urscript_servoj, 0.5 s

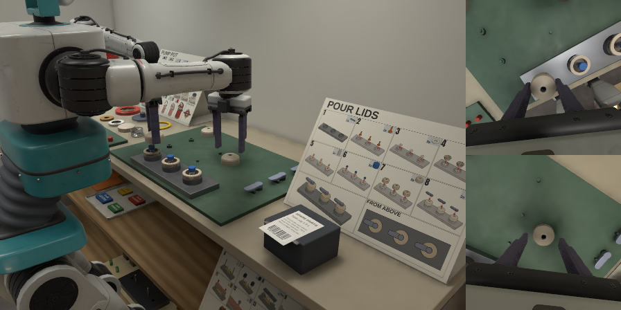R joints 87 9 -95 64 -90 84 -145, 549 -41 70, 0 0 -100, 33 -94 0, 74. L joints 97 37 -100 119 91 -82 61, 372 118 104, 1 0 -100, -35 -94 0, 58. Torso joints 312. Base. Camera -210 -927 528, 61 70 -39, 75 -66 -1
servoj([1.5212, 0.1658, -1.6523, 1.1119, -1.5751, 1.4661, -2.5347]) # right
rq_move(107) # right
servoj([1.6895, 0.6381, -1.7504, 2.0809, 1.5948, -1.4269, 1.0714]) # left
rq_move(139) # left
set_torso([0.312])
set_base([0.000, 0.000, 0.0000])

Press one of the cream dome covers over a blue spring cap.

servoj([1.6295, 0.6496, -1.7925, 2.1095, 1.5095, -1.3851, 1.0990]) # left
rq_move(159) # left
set_base([0.000, 0.000, -0.0001])
